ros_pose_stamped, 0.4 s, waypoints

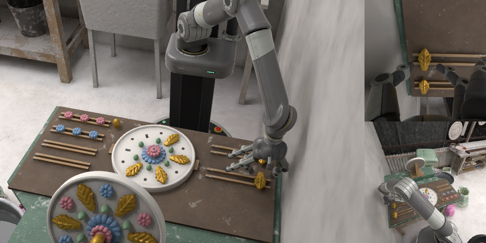R 573 332 856, 0 0 -100, -8 -100 0, 53, tips 0 -39 176, 30 123 159, 0 38 178, -30 125 157. Camera 1484 138 1959, -70 -8 -70, -16 99 4
pose: {position: {x: 0.5733, y: 0.3318, z: 0.8556}, orientation: {x: 0.999, y: -0.039, z: -0.002, w: 0.001}}
gripper: {position: 0.0533}
thumb: {thumb_x: 0.0000, thumb_y: -0.0391, thumb_z: 0.1757}
index: {index_x: 0.0303, index_y: 0.1227, index_z: 0.1589}
middle: {middle_x: 0.0000, middle_y: 0.0375, middle_z: 0.1780}
ring: {ring_x: -0.0303, ring_y: 0.1247, ring_z: 0.1570}

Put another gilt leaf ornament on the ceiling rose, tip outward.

pose: {position: {x: 0.5734, y: 0.3320, z: 0.8484}, orientation: {x: 0.999, y: -0.039, z: 0.000, w: -0.002}}
gripper: {position: 0.0532}
thumb: {thumb_x: 0.0000, thumb_y: -0.0388, thumb_z: 0.1757}
index: {index_x: 0.0303, index_y: 0.1252, index_z: 0.1564}
middle: {middle_x: 0.0000, middle_y: 0.0378, middle_z: 0.1780}
ring: {ring_x: -0.0303, ring_y: 0.1240, ring_z: 0.1567}
